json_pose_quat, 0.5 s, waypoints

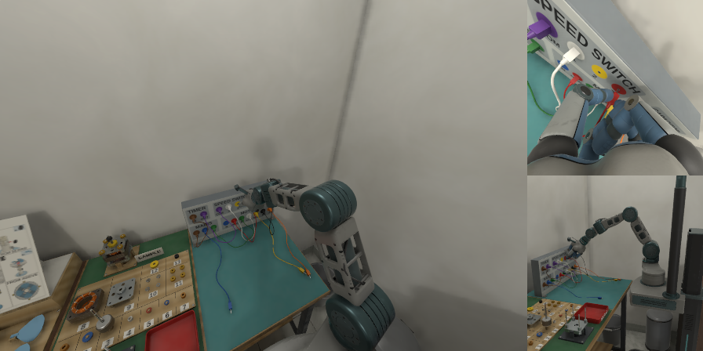R 687 -94 189, 71 1 -71, 1 -100 0, 7, tips 0 -17 157, -23 0 94, 0 8 157, 17 0 122. Base. Camera 22 126 763, 79 -35 -51, -41 -91 0
{"arm": {"position": [0.687, -0.094, 0.189], "rotation": [0.003, -0.924, -0.004, -0.382], "gripper": 0.007, "thumb": [0.000, -0.017, 0.157], "index": [-0.023, 0.000, 0.094], "middle": [0.000, 0.008, 0.157], "ring": [0.017, 0.000, 0.122]}, "base": [0.000, 0.000, 0.000]}

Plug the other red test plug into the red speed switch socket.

{"arm": {"position": [0.697, -0.094, 0.187], "gripper": 0.000, "thumb": [0.000, -0.012, 0.156], "index": [-0.024, 0.000, 0.099], "middle": [0.000, 0.001, 0.152], "ring": [0.024, 0.000, 0.108]}, "base": [0.000, 0.000, 0.001]}
